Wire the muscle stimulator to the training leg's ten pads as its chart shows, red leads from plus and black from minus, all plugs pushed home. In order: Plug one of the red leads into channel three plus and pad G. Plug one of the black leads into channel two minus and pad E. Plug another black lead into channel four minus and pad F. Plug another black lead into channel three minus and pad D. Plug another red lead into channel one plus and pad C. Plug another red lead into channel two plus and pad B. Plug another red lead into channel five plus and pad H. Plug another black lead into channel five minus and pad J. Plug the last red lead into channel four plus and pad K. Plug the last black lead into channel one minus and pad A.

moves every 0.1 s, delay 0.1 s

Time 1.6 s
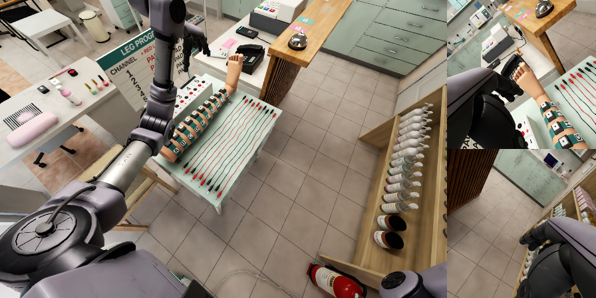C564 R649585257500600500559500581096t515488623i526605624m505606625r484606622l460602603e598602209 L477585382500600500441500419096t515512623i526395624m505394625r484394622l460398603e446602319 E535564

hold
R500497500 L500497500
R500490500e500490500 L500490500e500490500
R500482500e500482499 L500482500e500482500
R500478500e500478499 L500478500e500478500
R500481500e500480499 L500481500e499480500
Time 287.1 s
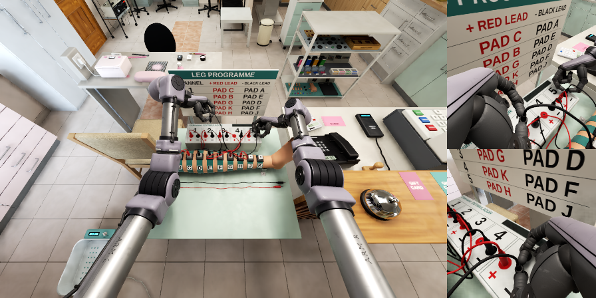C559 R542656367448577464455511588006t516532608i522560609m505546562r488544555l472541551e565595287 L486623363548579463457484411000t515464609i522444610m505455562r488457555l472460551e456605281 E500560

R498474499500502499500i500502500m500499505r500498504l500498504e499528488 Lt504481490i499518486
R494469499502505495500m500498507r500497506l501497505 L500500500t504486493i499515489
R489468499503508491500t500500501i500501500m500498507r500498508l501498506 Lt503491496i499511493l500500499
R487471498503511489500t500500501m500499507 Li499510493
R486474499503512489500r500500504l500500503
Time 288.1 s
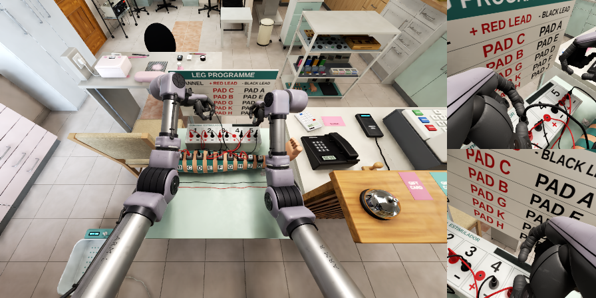C559 R533631366465593486487510599008t516530609i522563610m505543574r489540565l473538559e547616276 L486623365548580463458484411000t515465609i522444609m505455562r488457555l472460550e456602283 E500560

R488483499502509490500
R491487500502507492500
R494490500502505494500
R496495500
hold
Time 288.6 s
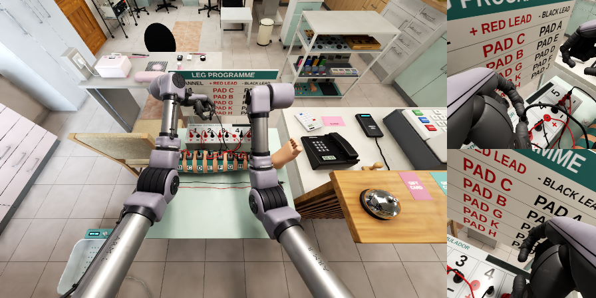C559 R529623366479598495504506600008t516530609i522563610m505543574r489540566l473538559e534614274 L486623365548580463458484411000t515465609i522444609m505455562r488457555l472460550e456602283 E500560

hold
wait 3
R500501499
hold
hold
hold
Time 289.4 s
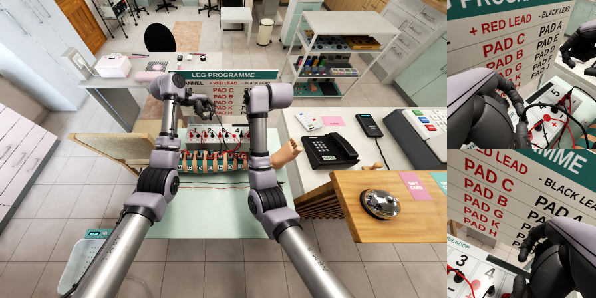C559 R528623366479598495504506600008t516530609i522563610m505543574r489540566l473538559e533614274 L486623365548580464458484411000t515465609i522444609m505455562r488457555l472460550e456602283 E500560

B499499500
B496494500
B490482500
B483469500
B477457500
B474451500
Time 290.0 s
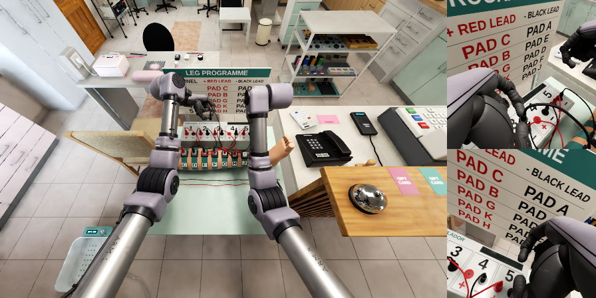C560 R529623365479598495505506600008t516530609i522563610m505543574r489540566l473538559e533614272 L486623364548580463457485411000t515465609i522444609m505455562r488457555l472460550e455602282 E500560

B473448501
B473450501
B477457500
B482468500
B490482500
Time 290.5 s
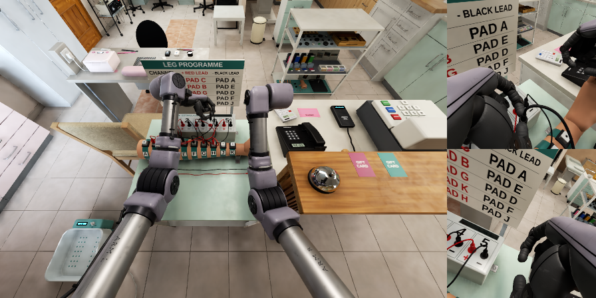C560 R534627365479598495506506600008t516530609i522563610m505543574r489540566l473538559e535617274 L491627365547580463456484411000t515465609i522444609m505455562r488457555l472460550e457606285 E500560

hold
hold
Lt501492496l500500501
hold
hold
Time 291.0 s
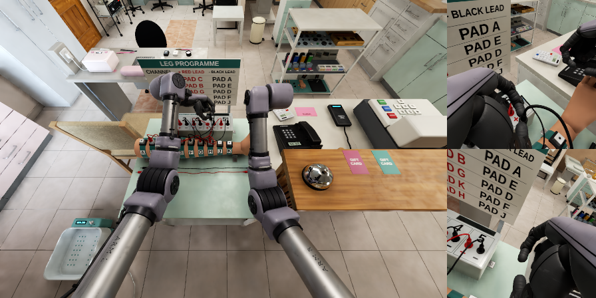C560 R529625366479598495504506600008t516530609i522563610m505543574r489540566l473538559e533616274 L486625365548580463457484411000t515465608i522444609m505455562r488457555l472460550e456604284 E500560

hold
L507507504501500499500
L515515507502500498500
L522523502503500497500
L521526491503499497500t503489496i499512492
